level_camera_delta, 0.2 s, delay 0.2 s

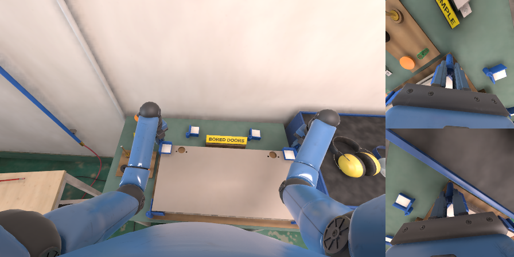R 495 765 391, -1 100 0, 64 1 -77, 19. L -163 768 429, 0 100 0, 75 0 67, 19. Base. Head 0 57. Camera 1704, 0 84 54, 100 0 0

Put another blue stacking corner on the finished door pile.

R500502500500500500517 L500502500500500500514 B500500500
